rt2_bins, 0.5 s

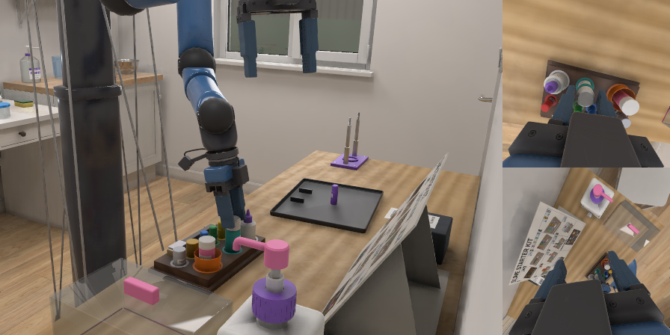R 720 -105 451, 15 1 -99, -45 -89 -7, 76. L 476 32 100, 20 7 -98, 34 -94 0, 40. Base. Camera 1193 -606 517, -69 66 -30, 68 73 4

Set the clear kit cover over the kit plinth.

0 99 79 51 123 129 70 49 163 136 186 120 114 142 155 128 128 128
